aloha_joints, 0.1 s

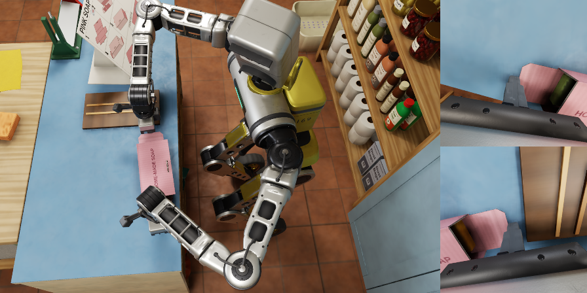R joints 92 34 -101 111 -92 81 -99, 389 -102 13, 0 -1 -100, -6 -100 1, 0. L joints 81 56 -87 112 83 -88 52, 409 235 13, 0 1 -100, -5 -100 -1, 0. Torso joints 309. Base. Camera 340 567 1121, -14 -44 -89, -97 24 3
[1.408, 0.985, -1.513, 1.952, 1.453, -1.538, 0.913, 0.00, 1.610, 0.592, -1.758, 1.943, -1.602, 1.416, -1.732, 0.00, 0.309, 0.000, 0.000, 0.000]

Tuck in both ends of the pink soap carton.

[1.424, 0.981, -1.499, 1.958, 1.476, -1.554, 0.918, 0.00, 1.623, 0.589, -1.742, 1.944, -1.582, 1.423, -1.733, 0.00, 0.309, 0.000, 0.000, 0.000]
